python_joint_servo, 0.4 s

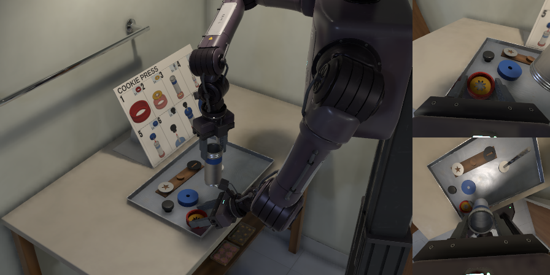R joints 83 34 -110 112 -70 -15 -148, 369 -116 212, 0 -1 -100, -72 -70 1, 55. L joints 21 4 -111 55 58 -42 -118, 402 -38 27, 85 -11 -52, -12 -99 0, 62. Torso joints 916. Base. Camera 183 1030 1082, 15 -80 -58, -98 -18 0
right.servo_j([1.442, 0.595, -1.921, 1.953, -1.221, -0.257, -2.583])
right.gripper.move(0.055)
left.servo_j([0.371, 0.078, -1.936, 0.963, 1.009, -0.736, -2.068])
left.gripper.move(0.062)
torso.move(0.916)
base.move(0.000, 0.000, 0.000)

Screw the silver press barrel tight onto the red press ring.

right.servo_j([1.408, 0.329, -1.956, 1.684, -1.149, -0.212, -2.941])
right.gripper.move(0.045)
left.servo_j([0.371, 0.077, -1.935, 0.962, 1.007, -0.738, -2.068])
left.gripper.move(0.052)
